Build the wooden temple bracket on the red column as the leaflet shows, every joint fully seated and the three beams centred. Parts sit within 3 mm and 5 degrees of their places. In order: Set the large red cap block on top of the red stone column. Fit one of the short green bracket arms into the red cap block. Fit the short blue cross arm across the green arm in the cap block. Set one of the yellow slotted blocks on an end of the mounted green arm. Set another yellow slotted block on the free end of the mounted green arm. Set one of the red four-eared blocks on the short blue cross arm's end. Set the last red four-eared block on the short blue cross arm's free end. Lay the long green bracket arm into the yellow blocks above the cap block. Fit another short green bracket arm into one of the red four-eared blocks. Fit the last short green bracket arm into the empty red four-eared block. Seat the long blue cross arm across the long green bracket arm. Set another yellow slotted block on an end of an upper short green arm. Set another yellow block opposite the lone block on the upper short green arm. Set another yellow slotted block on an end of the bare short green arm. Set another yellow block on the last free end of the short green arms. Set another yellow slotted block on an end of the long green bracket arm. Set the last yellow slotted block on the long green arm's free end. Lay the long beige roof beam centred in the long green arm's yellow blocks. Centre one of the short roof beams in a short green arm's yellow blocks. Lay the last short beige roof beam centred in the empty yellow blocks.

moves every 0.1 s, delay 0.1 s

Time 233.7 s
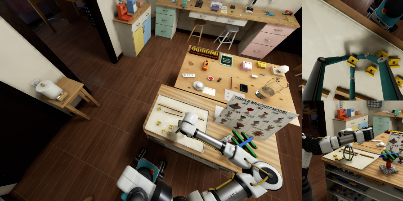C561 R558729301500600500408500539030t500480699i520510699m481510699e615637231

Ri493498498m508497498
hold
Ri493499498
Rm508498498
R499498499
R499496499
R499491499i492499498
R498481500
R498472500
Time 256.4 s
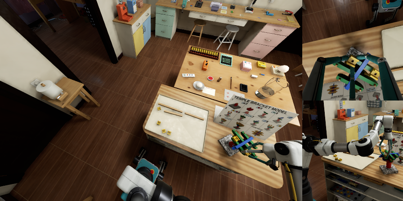C561 R653688254499600501458499591031t500479699i519510699m480510699e620640171

Rt500501500i498500500m502500500
Rt500499500i501500500m499500500
Rt500498500i501501500m499501500
Rt500497500i501501500m499501500
Rt500497500i502501500m498501500
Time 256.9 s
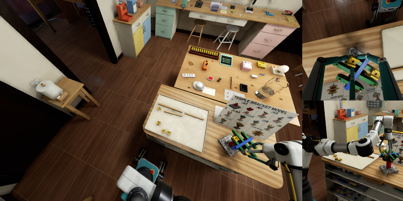C561 R653689254499600501458499591034t500478699i521511699m479511699e620640171

R499498499t500497500i502502500m497501500
Rt500497500m498501500
Rt500497500i501501500m499501500
Ri501501500m500501500
hold
R498496500m500501500
R498493500
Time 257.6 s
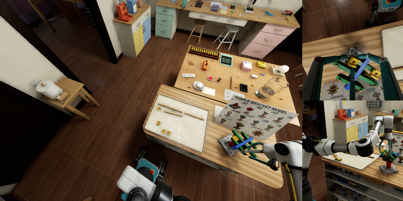C561 R653689254499600501458499591042t500473699i524514699m476513699e620640171

R498485500
R498478500
R498475500499500499500
R498477500
hold
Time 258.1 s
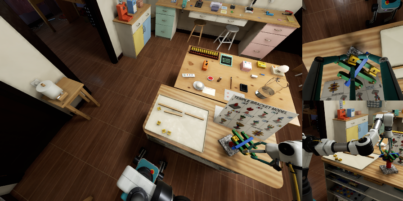C561 R653683254499600501458499591042t500473699i524514699m476514699e620638173

R498491499
hold
hold
hold
R499498500
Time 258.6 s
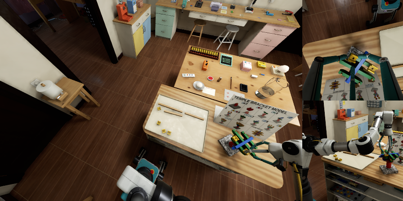C561 R653680254500600500458500591042t500473699i524514699m476514699e620637173

R498498500
R492498502500499500500
R482499505500498500500e499498499
R466499511500494500500e499497499
R450499516500491500500e499494501
R437499521500489500500
R429499523500488500500
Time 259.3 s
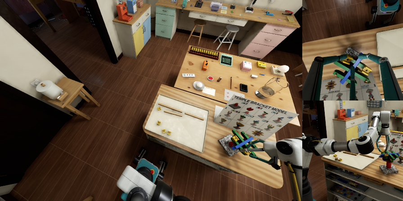C561 R645680257500600500454500589042t500473699i524514699m476514699e620636173

R426500524500487500500
R425503524500487500500
R426507524500487501500e501491519
R427512523500487501500e501491522
R428518522500487501500e500489523
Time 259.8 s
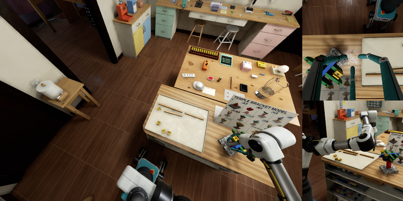C561 R619681267501600500440501580042t500473699i524514699m476514699e620633178

R430523522500488501500
R430527522500488501500
R430528523500488501500
R430528522500488501500
R430528522501487500500e497494544
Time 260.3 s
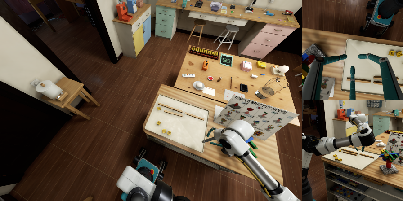C561 R589691276501600499426501568042t500473699i524514699m476514699e620628193

R430528522501487500500e494492549
R430529522501487501500e491492553
R430529522500488501500
R430529522500488501500
R431529523500488501500
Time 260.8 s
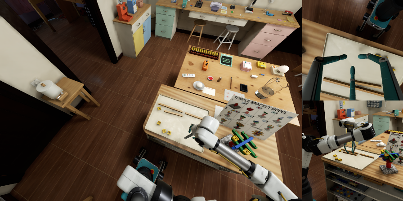C561 R566701285501600500417501556042t500473699i524514699m476514699e618625210

R431528522501488501500e479503562
R436529520501489501500
R444528517501490501500
R459524512
R474519508500495500500
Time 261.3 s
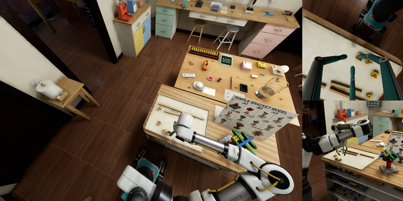C561 R540714293500600500409500541042t500473699i524514699m476514699e609626238

R486512503
hold
hold
hold
R499499500
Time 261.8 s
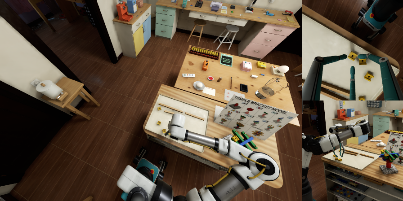C561 R536718295500600500408500539042t500473699i524514699m476514699e607628241

hold
hold
hold
R499499500
R500499500
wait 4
R498503499
R498508499
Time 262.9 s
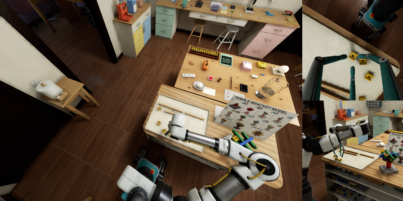C561 R536718295500600500408500539042t500473699i524514699m476514699e607628241

R498516499
R498522499
R498524499e503514503
R498524499e502512503
R499518499
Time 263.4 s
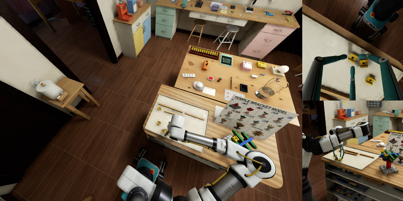C561 R536725294500600500408500539042t500473699i524514699m476514699e608632243

R499512500
hold
hold
hold
Rt500502500i498499500m502499500
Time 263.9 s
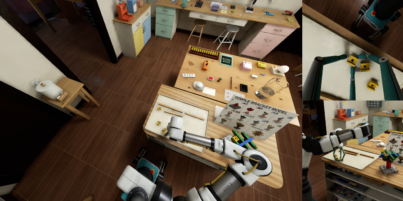C561 R536729295500600500408500539042t500473699i524514699m476514699e608633243

Rt500507500i493496500m507496500
Rt500501500i499499500m501499500
Rt500504499i494496498m506496498
Ri494497498m507496498
Rt500504499i493497498
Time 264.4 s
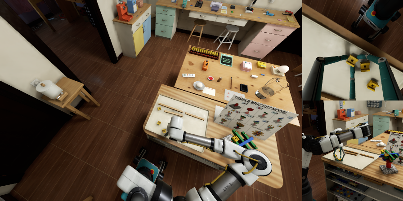C561 R536729295500600500408500539034t500476699i520511699m480511699e608634243

Rm506498499
Rm506499499
hold
hold
R499496499
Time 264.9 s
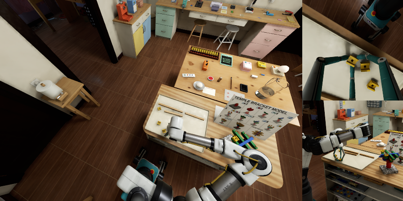C561 R536729295500600500408500539031t500478698i520511699m481510699e608634243

R499491499
R499481499
R498472500
R498469500m507500499
R498472500
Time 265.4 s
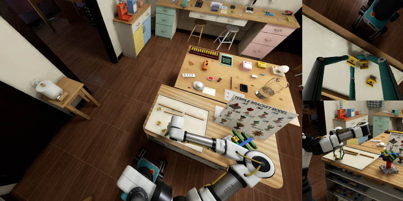C561 R535723294500600500408500538031t500478698i520511699m481510699e607630242

R499481499i493497498m507499498
hold
R499495500
hold
hold
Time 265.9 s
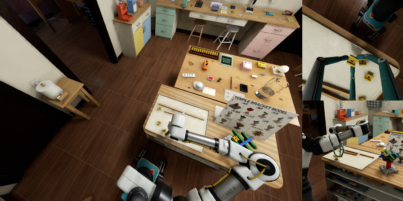C561 R536718294500600500408500539031t500479698i520510699m481511699e607628241

hold
R505496499500501500500
R514492499500503500500i492498498
R531484498500506500500
R546477496500508500500e520494458
R558472496500510500500
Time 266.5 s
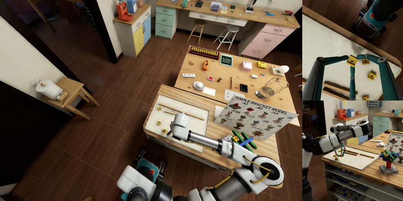C561 R543715294500600500410500543031t500479698i520511699m481511699e611627234

R565469495500512500500
R569468495500512500500
R570468495500513500500e516499449
R570467495500512499500t500501500
R570467495500513499500
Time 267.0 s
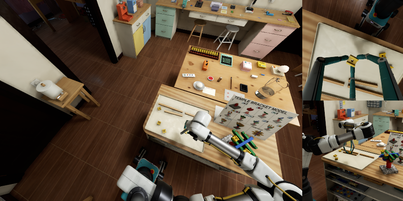C561 R566704293499600500417499555031t500479698i520511699m481511699e617626218

R570467495500513499500
R570467495500513499500
R571467495500512499500i492498498e504500471
R570467495500512499500
R570467495500512499500
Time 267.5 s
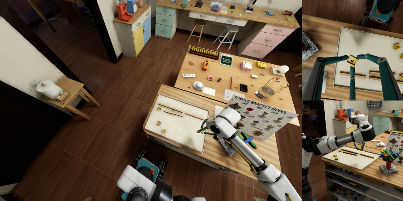C561 R594692291500600500427499568031t500478698i520511699m481511699e620627204

R570468495500513500500
R571470495500513499500
R572475494500513499500i492499498e500499494
R573482494500513499500
R575488494500513499500
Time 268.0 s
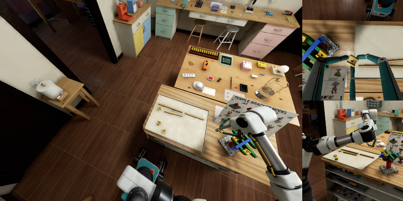C561 R621681289499600500439499580031t500478698i520511699m481511699e620626198

R576493495500514499500
R576497495500514499500e500503514
R575499495500514499500e499502519
R572501494500513499500e498501523
R561505495500511499500
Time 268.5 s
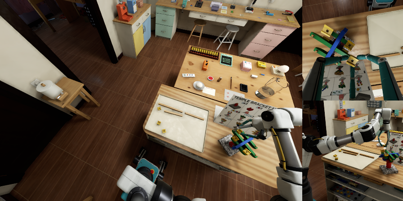C561 R650680287499600500455499589031t500478698i520511699m481511699e620627201

R546511496500508498500i493498499
R528514497500505498500
R514513498i492497498m507499498
hold
hold
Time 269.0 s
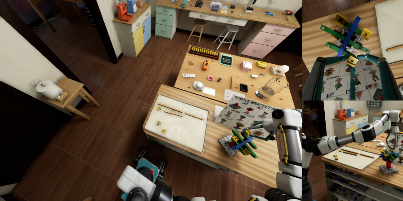C561 R665684286500600500463500593031t500478698i520511699m481511699e619628207

Ri492498498
R498499499
R498499499
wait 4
R498498499
hold
hold
R497500499
R497501499499500500500
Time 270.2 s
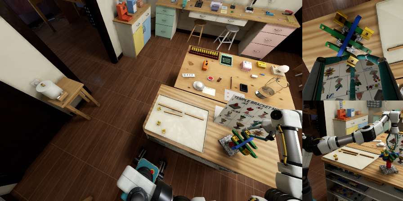C561 R666685286500600500463500593031t500478698i520511699m481511699e619629206

hold
R498501499
hold
R498501499
R498502499
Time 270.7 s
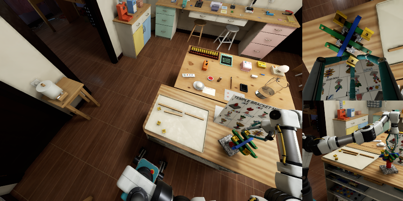C561 R665686285500600499463501593031t500478698i520511699m481511699e619629206

R498503499
R498503499
hold
R498501500
hold
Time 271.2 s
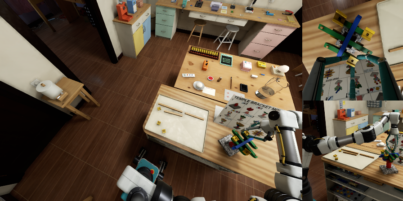C561 R665687285500600500463501593031t500478698i520511699m481511699e620630206

hold
hold
hold
R499500499
R499501499500500501500
R499502499m507500498
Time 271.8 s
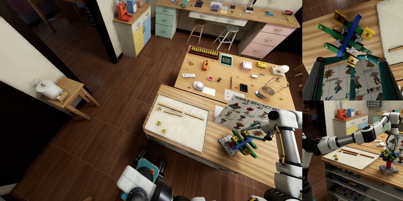C561 R665688286500600500463500593031t500479698i520511699m481511699e620630206

hold
R499501499
Rt500502500i494497499m505496499
Rt500499500i497498499m503498499
Rt500496501i501501500m499501500
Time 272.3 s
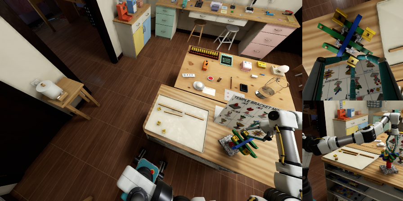C561 R666688285499600499463500593031t500479699i520511699m480510699e620630206

Rt500494501i504503501m496503501
R499498499t500495501m496504501
Ri503502500
Rm499501500
hold
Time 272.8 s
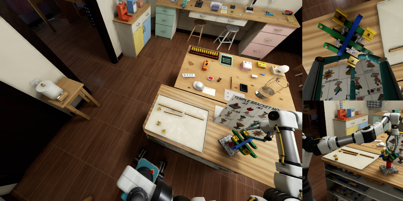C561 R666689285499600499463500593043t500473700i524514700m476514700e620630206

R498498500
R498496500
R498493500
R498485499
R498478499
R498475499500500499500
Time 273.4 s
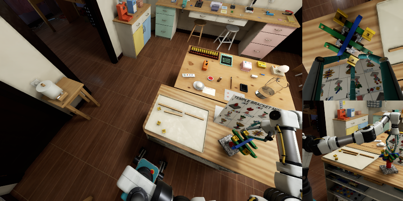C561 R666686285499600499463500593043t500473700i525514700m476514700e619629207

R497477499e497491506
R498484499501500499500e498493504
hold
R498496500
hold
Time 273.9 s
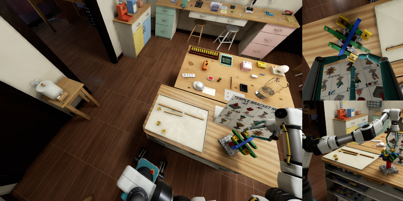C561 R666680285500600500463500593043t500473700i525514700m476514700e618626207

hold
hold
R491498500
R482499501
R466499502500501500500
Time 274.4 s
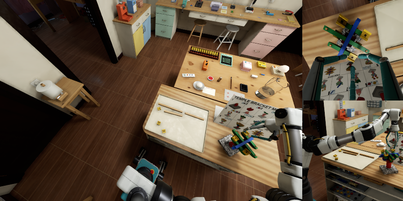C561 R664680285500600500463500593043t500473700i525514700m476514700e618626206

R451499503500502500500
R438499504500503500500e502499483
R430499505
R426499506500503500500
R424500506
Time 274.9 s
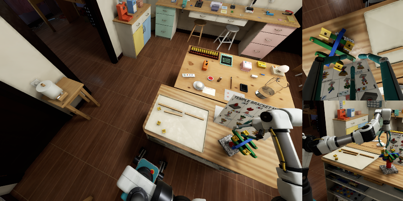C561 R643680288501600500466500594043t500473700i525514700m476514700e619626200

R424502506500503501500e499496496
R424503506500503501500
R425508505
R426514505499503501500
R428519505e498497511
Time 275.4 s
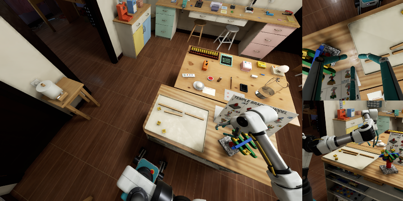C561 R617682290501600501469500595043t500473700i525514700m476514700e619624199

R428522505500503501500
R428523506
R428524506500503501500
R429524506e495498527
R429524506500503500500e493495529
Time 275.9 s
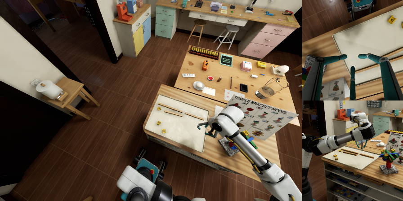C561 R590691293501600500472500596043t500473700i525514700m476514700e618623205

R429524505e491494532
R428524505500503500500e489494536
R428525505e488497539
R428525506500503501500e485496542
R428525506
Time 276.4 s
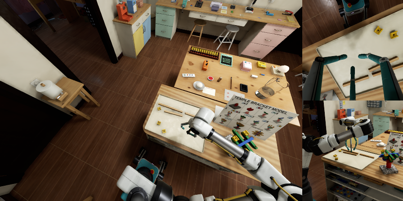C561 R561702296501600500476501597043t500473700i525514700m476514700e613620222

R429524505500503501500
R429525505
R430525505500503501500e471501551
R436525505
R444524504501502500500
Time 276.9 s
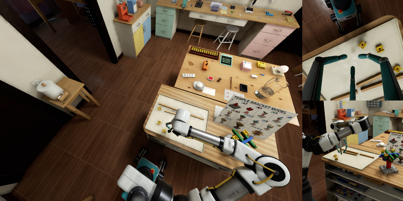C561 R535712298501600499479501598043t500473700i525514700m476514700e603619242

R460520503
R474516501
R487510500
hold
hold
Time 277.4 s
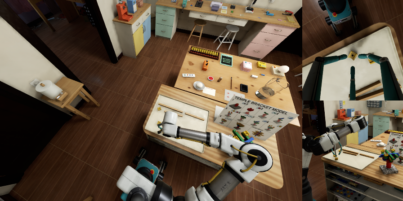C561 R525717298501600500480500598043t500473700i525514700m476514700e598620249

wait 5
R499500500
hold
hold
hold
R499503499
R499507499
R499515499
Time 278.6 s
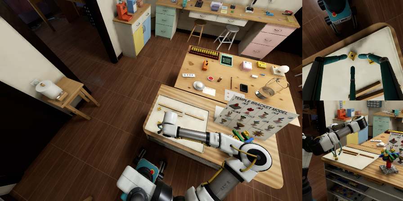C561 R525718299500600500480500598043t500473700i525514700m476514700e598621250

R498521499
R498525499
R498524499
R499518499
R499512499
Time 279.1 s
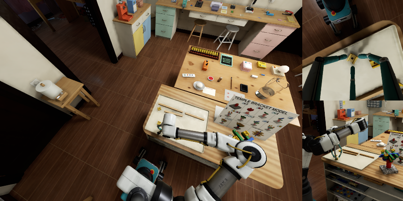C561 R524725298500600500480500598043t500473700i525514700m476514700e598625252

hold
hold
hold
Rt500503500i498499500m503498500
Rt500506500i493496500m507495500
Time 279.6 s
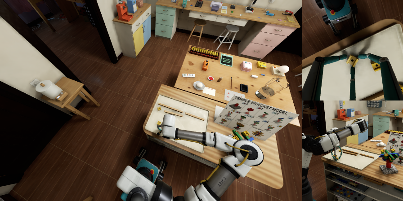C561 R524729298500600500480500598043t500473700i524514700m476514700e598627253

Ri490495500m504497500
Rt500506500i496498500m505497500
Rt500503499m505498499
Rt500506498i493496497m510495497
Ri491496497
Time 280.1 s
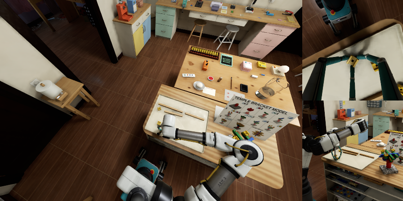C561 R524729298500600500480500598031t500480699i520511700m480510700e598627253

Rt500502499i492497497m508498497
Ri492499498
Ri493499498m507500498
hold
Ri492499498m508500498
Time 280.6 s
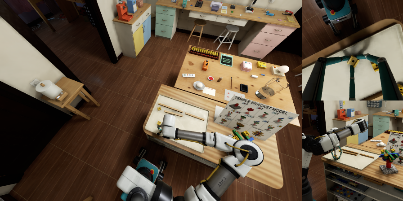C561 R524729298500600500480500598029t500481698i520510699m481509699e598627253

hold
Rt500500501
R499496500i492499498
R499492500t500502499i494497498m506497498e500494497
R499481500t500502499e500487494
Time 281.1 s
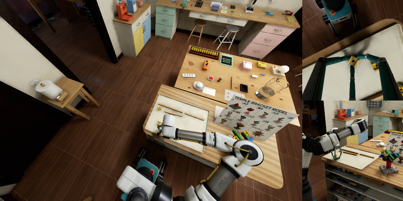C561 R524729298500600500480500598029t500481699i520510699m481510699e598627253

R499472500
R498469500i493498499m507499499
R499472500
R498481499
hold
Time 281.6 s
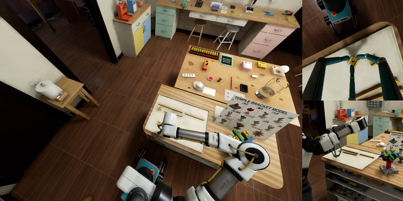C561 R525719298500600500480500598029t500482699i520510700m481509699e598621250

Ri493499498
hold
hold
R506496498500502500500t500501500m507498498
R514492496500504500500
